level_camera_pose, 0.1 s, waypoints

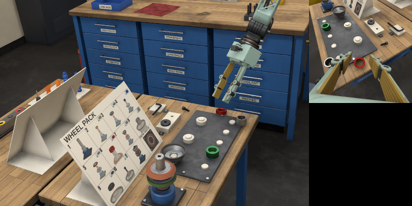R 224 898 1562, -53 75 -39, -46 14 88, 64. Camera 977, -5 50 86, 100 9 0
R556724641447575461454514588064

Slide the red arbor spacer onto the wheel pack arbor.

R555729640447575461454514588064
